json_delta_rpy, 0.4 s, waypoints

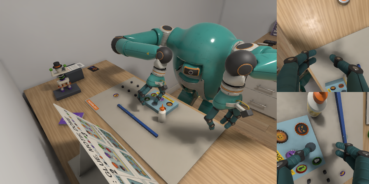R 459 2 53, 30 -8 -95, 92 -24 31, 65, tips 0 -41 141, 12 40 142, -12 40 142. L 428 319 117, 0 0 -100, 89 -45 0, 34, tips 0 26 146, 12 -25 147, -12 -25 147. Base. Camera 880 442 557, -51 -63 -59, -75 66 -5

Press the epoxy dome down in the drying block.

{"right": {"position": {"x": -5.4, "y": 0.9, "z": 5.8}, "rotation": {"roll": -2.9, "pitch": -9.9, "yaw": 0.3}, "thumb": {"thumb_x": 0.0, "thumb_y": -0.2, "thumb_z": 0.0}, "index": {"index_x": 0.0, "index_y": 0.5, "index_z": -0.6}, "middle": {"middle_x": 0.0, "middle_y": 0.5, "middle_z": -0.6}}, "left": {"position": {"x": 0.2, "y": -0.1, "z": 0.2}, "rotation": {"roll": 0.1, "pitch": 0.1, "yaw": 0.1}, "thumb": {"thumb_x": 0.0, "thumb_y": 0.2, "thumb_z": 0.2}, "index": {"index_x": 0.0, "index_y": -0.1, "index_z": -0.1}, "middle": {"middle_x": 0.0, "middle_y": 0.7, "middle_z": -0.1}}, "base": {"forward": 0.3, "left": 0.5, "turn_left": 0.0}}
